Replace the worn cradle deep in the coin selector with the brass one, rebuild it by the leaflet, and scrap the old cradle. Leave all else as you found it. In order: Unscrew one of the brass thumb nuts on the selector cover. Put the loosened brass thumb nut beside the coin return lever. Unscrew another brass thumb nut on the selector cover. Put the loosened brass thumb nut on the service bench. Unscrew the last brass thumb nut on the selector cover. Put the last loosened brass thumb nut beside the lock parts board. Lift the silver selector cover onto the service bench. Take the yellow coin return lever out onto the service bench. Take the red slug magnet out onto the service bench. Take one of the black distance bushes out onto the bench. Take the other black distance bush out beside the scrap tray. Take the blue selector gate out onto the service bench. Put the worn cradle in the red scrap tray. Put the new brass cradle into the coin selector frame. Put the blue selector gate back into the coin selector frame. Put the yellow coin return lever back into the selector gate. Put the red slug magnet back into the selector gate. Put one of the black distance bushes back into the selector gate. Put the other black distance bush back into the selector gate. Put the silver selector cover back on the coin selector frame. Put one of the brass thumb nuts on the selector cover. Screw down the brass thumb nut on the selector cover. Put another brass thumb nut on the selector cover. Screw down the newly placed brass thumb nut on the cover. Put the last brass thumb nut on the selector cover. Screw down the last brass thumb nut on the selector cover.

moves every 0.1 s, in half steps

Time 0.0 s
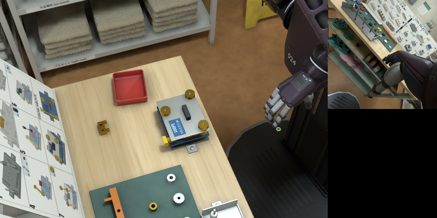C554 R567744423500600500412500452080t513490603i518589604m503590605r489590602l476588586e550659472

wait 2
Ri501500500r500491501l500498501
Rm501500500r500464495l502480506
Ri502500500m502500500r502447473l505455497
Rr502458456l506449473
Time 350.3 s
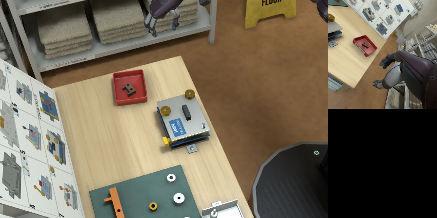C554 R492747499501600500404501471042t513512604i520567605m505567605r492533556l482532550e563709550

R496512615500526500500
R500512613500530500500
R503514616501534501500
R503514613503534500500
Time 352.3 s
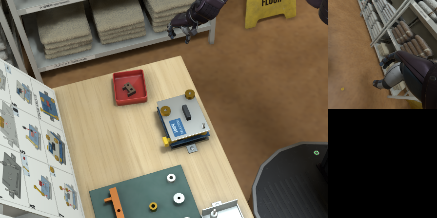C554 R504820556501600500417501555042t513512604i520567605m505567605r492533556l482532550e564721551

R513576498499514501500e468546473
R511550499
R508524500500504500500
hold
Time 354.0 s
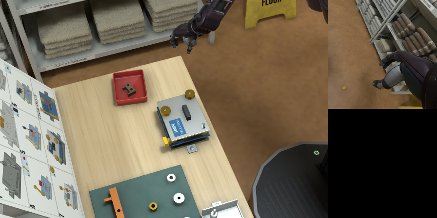C554 R505830556501600499420501560042t513512604i520567605m505567605r492533556l482532550e559729546

R501526499e501530501
R500532500e500534500
R500538500e500542500
R501544499e497546497
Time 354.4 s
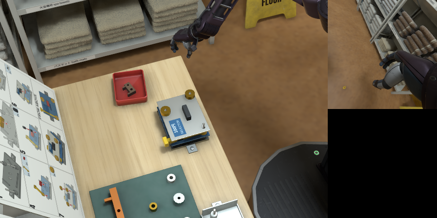C554 R505836556501600499420501560042t513512604i520567605m505567605r492533556l482532550e559735546

R501550499e494550495
R500552497e493552493
R499546499e497548497
R501542499e500546500
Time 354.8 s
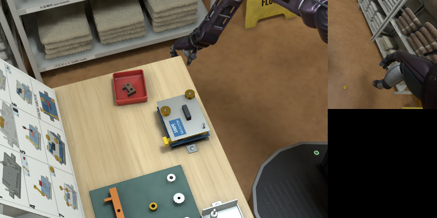C554 R505847556501600499420501560042t513512604i520567605m505567605r492533556l482532550e558745546

R501542499e500544500
R501542499e500546500
R500542497e499546499
R500540500e499544499
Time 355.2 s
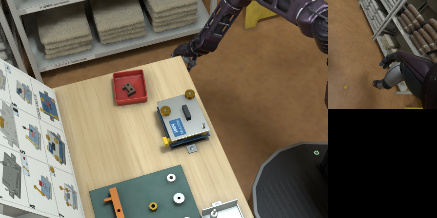C554 R505855556501600499420501560042t513512604i520567605m505567605r492533556l482532550e558754546

R500540500e499542499
R501538499e500542500
R501540499e499542499
R501536499e500538500
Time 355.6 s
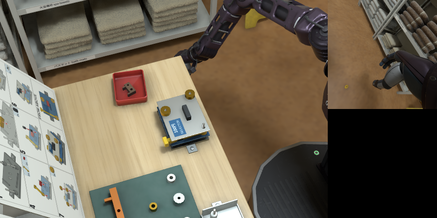C554 R505863556501600499420501560042t513512604i520567605m505567605r492533556l482532550e558762546

R501538499e500540500
R500538500e500542500
R500540500e499544499
R501538499e499540499
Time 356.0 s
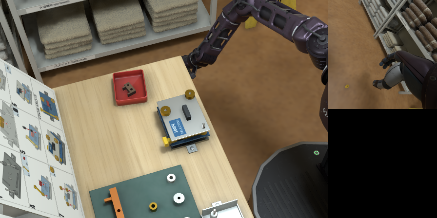C554 R505871556501600499420501560042t513512604i520567605m505567605r492533556l482532550e558770546

R501538499e499540499
R500536497e500540500
R499538499e499542499
R500536500e500540500
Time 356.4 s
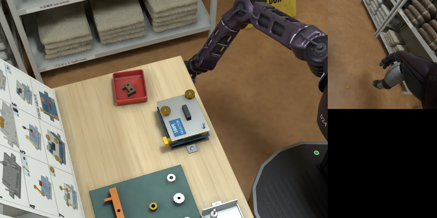C554 R505879556501600499420501560042t513512604i520567605m505567605r492533556l482532550e558778546

R501540499e499540499
R501540499e499542499
R501538499e500542500
R500536500e499540499
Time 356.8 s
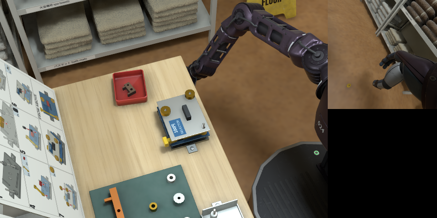C554 R505887556501600499420501560042t513512604i520567605m505567605r492533556l482532550e558785546

R500536500e499538499
R500538500e499540499
R501538499e500542500
R501536499e500540500
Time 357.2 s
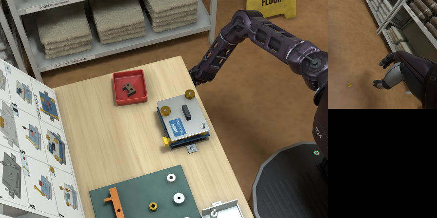C554 R505895556501600499420501560042t513512604i520567605m505567605r492533556l482532550e558793546

R501536499e499538499
R500534500e500536500
R500538500e499540499
R500538500e500540500
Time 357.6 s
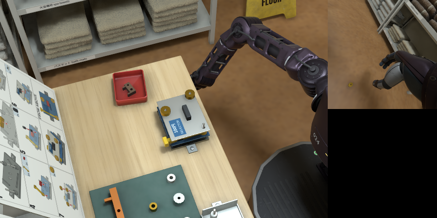C554 R505902556501600499420501560042t513512604i520567605m505567605r492533556l482532550e558801546

R501540499e500542500
R500540497e500544500
R500540500e500542500
R500542500e499546499
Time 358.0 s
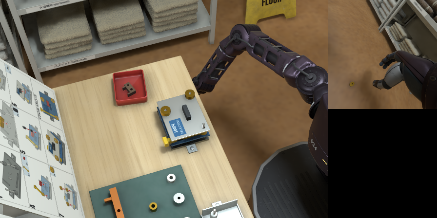C554 R505911556501600499420501560042t513512604i520567605m505567605r492533556l482532550e558809546

R500540500e499544499
R501536499e499540499
R501532499e500536500
R500532500e500536500
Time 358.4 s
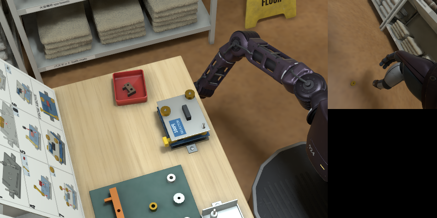C554 R505918556501600499420501560042t513512604i520567605m505567605r492533556l482532550e558817546

R500536500e499538499
R500536500e499540499
R501532499e497536500
R500526500e503532506
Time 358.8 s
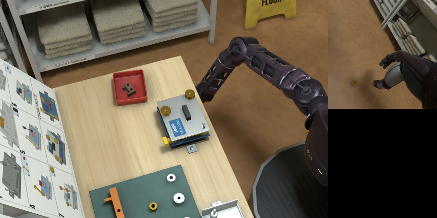C554 R505925556501600500420501560042t513512604i520567605m505567605r492533556l482532550e558824546

R499522499e506528505
R500514500e503520503
hold
hold
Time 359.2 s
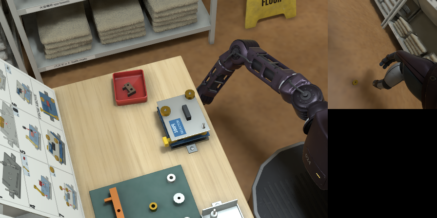C554 R505928556501600500420501560042t513512604i520567605m505567605r492533556l482532550e559828547

hold
R500502500
R500510500e499512499
R500520500e500524500
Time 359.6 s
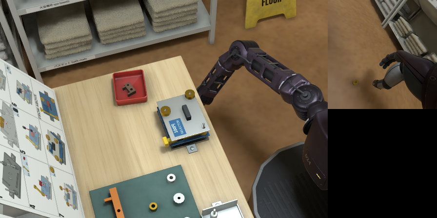C554 R505930556501600499420501560042t513512604i520567605m505567605r492533556l482532550e559828546

R501534499e500538500
R501546499e496546496
R500554500e493554493
R500550500e494550495
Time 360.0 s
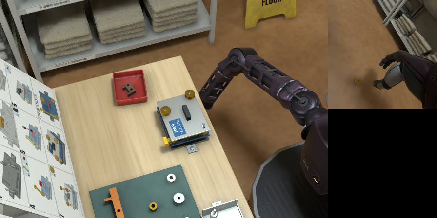C554 R505939556501600500420501560042t513512604i520567605m505567605r492533556l482532550e558837546

R500540500e499544499
R500536497e500540500
R500540500e499542499
R500542500e499544499
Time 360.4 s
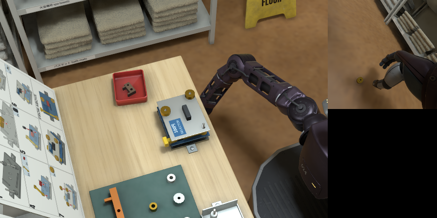C554 R505948556501600499420501560042t513512604i520567605m505567605r492533556l482532550e558845546

R500540500e500544500
R500540500e500544500
R500540500e499542499
R501540499e499542499
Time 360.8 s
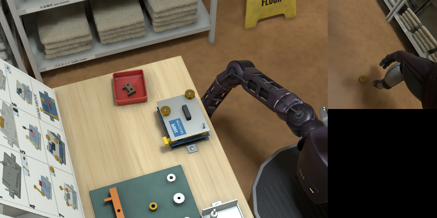C554 R505956556501600499420501560042t513512604i520567605m505567605r492533556l482532550e558853546

R501538499e499540499
R500536500e500538500
R500538500e500542500
R500538500e500540500
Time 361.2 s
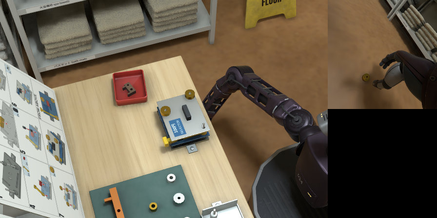C554 R505964556501600499420501560042t513512604i520567605m505567605r492533556l482532550e558861546

R500528500e504534504
R500516500e506522505
hold
hold
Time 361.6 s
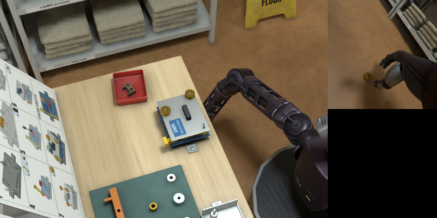C554 R505967556501600499420501560042t513512604i520567605m505567605r492533556l482532550e559866547

hold
hold
hold
R497518497t500502500i500499500
R497538494501500501500t500508499i500496500m500497500r500500499l500501499
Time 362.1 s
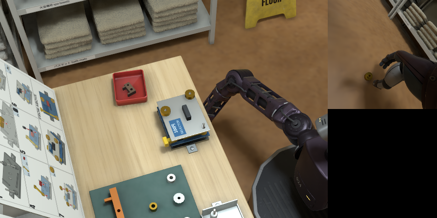C554 R505968556501600499420501560042t513512605i520567605m505567605r492533556l482532550e559866546

R495550493t500504500i500498500m500498500r500501500l500501500
R497546492t500510498i500495499m500495499r500501498l500500499
R497534494t500497500i500501500m500500501r500500501l500500501
R500520497i500501500m500501500r500500501
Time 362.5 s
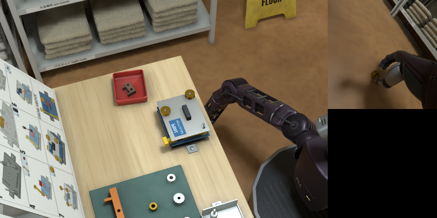C554 R504977555500600500420500560032t513518604i520564605m505563605r492534555l482533550e555874541

R499508499t500494501
Rm500501500
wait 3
R500502500
R500506500
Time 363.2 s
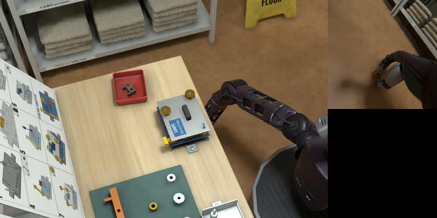C554 R504978554500600500420500560038t513514604i520565605m505565605r492534556l482533550e554875540

R500510500
R500510500
R500510500
R501510499
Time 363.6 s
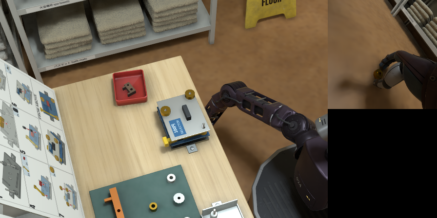C554 R504980554500600500420500560038t513514604i520565605m505565605r492534556l482533550e554877539

R500508500
R500504500
R500498500
hold
hold
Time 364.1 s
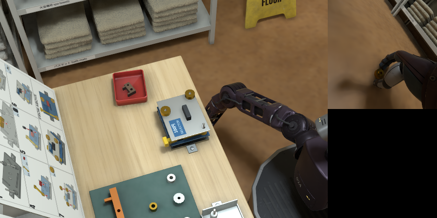C554 R504981554500600500420500560038t513514604i520564605m505565605r492534556l482533550e554878539

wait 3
R500500500t500505500i500496500m500495500
hold
Rt500505500i500496500m500495500
Rt500504500i500496500m500495500
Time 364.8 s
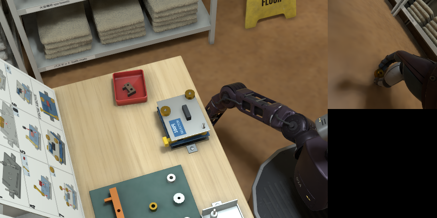C554 R504981554500600500420500560028t513519604i520560605m505560605r492534556l482533550e554878539

Rt500504500i500496500m500495500
R500498500t500504500i500496500m500495500
R500480500t500505500i500496500m500495500
R500460500t500505500i500496500m500495500
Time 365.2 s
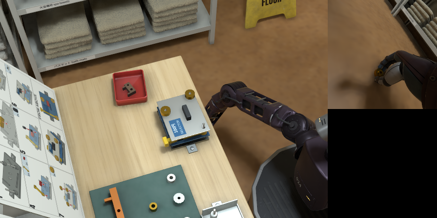C554 R504979554500600500420500560021t513522605i520556605m505555606r492534556l482533550e554877539

R500446500t500501500i500500501m500499500
R500446500t500507498i499498499m500497498r500500499l500500499
R500446500t501515495i499495498m499494497r500500497l500500498
R500448500t501519494i499492497m499491496
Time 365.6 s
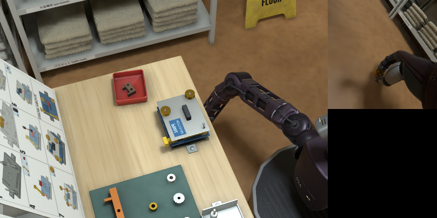C554 R504969554500600500420500560018t513524604i520556605m505554605r492534554l482533549e557869545

R500458500t501517495l501500498
R500472500t501516495i499490498r500500498l501500498
Rm500491497r500500498
R500494500r500500498l500500498
